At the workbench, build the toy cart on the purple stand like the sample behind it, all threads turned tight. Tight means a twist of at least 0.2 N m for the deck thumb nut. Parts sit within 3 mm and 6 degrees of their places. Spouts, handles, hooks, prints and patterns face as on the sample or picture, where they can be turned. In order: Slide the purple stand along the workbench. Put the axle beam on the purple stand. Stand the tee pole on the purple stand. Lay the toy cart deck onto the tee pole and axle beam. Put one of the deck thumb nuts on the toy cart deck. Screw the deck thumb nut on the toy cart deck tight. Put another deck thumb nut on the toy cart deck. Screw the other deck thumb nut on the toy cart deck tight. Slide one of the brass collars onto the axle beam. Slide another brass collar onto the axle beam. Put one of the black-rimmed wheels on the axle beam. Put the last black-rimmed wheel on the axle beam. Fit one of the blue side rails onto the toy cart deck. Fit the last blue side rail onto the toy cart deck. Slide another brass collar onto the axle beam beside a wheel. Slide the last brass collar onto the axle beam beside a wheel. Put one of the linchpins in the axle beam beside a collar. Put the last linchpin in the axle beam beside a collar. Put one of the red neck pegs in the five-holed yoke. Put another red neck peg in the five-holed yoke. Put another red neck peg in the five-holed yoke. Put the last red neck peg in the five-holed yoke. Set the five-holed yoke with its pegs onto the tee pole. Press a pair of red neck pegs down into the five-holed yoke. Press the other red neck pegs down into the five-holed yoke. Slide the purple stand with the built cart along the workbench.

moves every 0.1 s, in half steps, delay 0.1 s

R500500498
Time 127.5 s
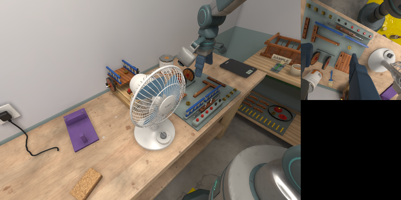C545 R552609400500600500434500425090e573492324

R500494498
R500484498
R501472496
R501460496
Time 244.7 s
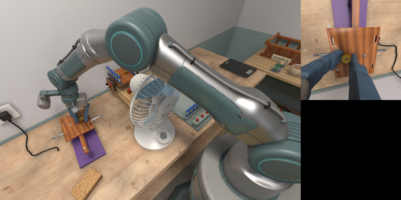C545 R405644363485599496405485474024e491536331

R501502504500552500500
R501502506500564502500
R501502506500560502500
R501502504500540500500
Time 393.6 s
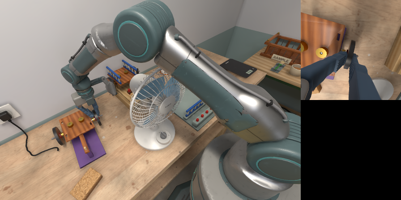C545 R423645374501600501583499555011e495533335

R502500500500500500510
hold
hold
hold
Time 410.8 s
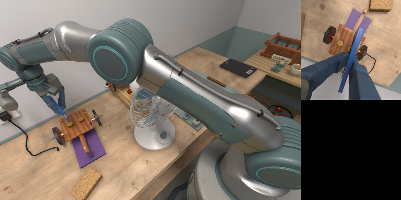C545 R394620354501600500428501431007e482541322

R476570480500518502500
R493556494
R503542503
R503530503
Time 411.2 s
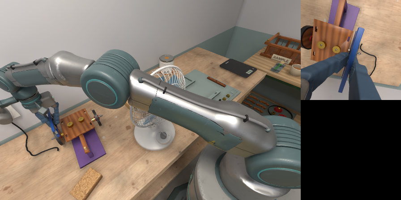C545 R387634348501600500418501443007e476554320

R504516501
hold
hold
hold
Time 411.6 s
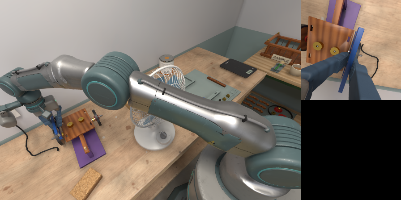C545 R387638349500600500418500443007e475555321

R502502500
hold
hold
hold
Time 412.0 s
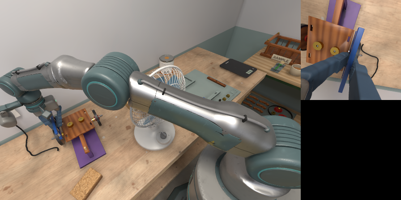C545 R387638349500600500418500442007e475555321

hold
hold
hold
hold
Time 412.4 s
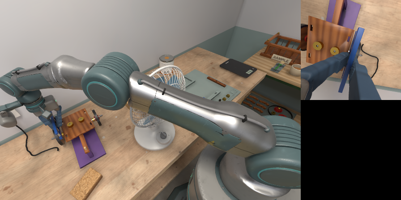C545 R387638349500600500418500442007e475555321

R506500501
hold
hold
hold
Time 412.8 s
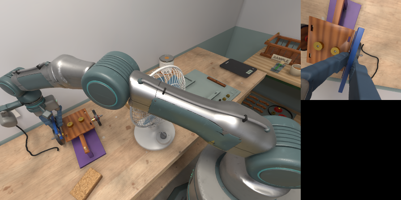C545 R387638349500600500418500442007e475555321

hold
hold
hold
hold
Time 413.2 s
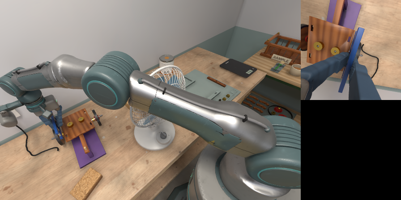C545 R387638349500600500418500442007e475555321

hold
hold
hold
hold
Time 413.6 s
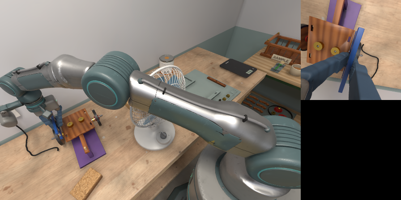C545 R387638349500600500418500442007e475555321

hold
hold
hold
hold
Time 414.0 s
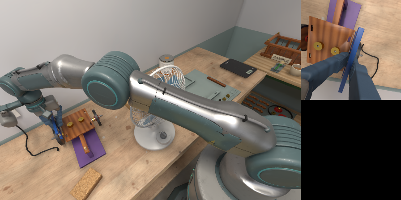C545 R387638349500600500418500442007e475555321

hold
hold
R513500505
R520500511
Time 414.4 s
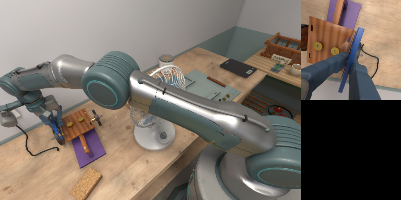C545 R387638349500600500418500442007e475555321

R520504511
R513510507
R508512502
hold
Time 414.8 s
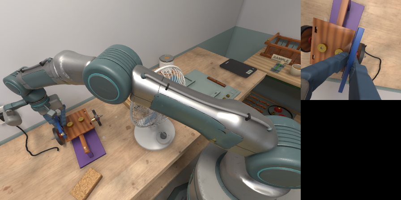C545 R390638351500600500418500443007e477551322

hold
hold
hold
hold
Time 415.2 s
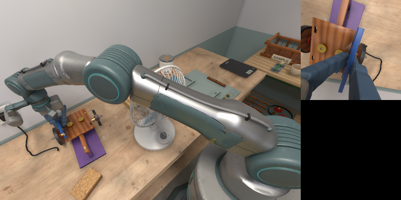C545 R390639351500600500418500443007e477551322

hold
hold
R504504501
R504506501
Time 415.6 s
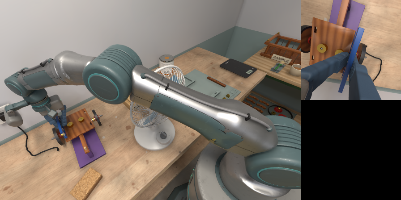C545 R390639351500600500418500442007e477551322

R504510501
R502510500
R502514500
R502518500
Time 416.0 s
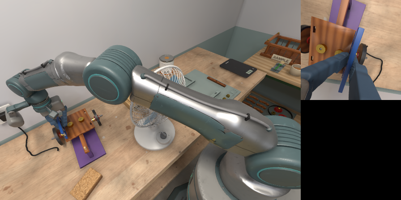C545 R390641351500600500418500442007e477552322

R502522500
R504522499
R504516499
hold
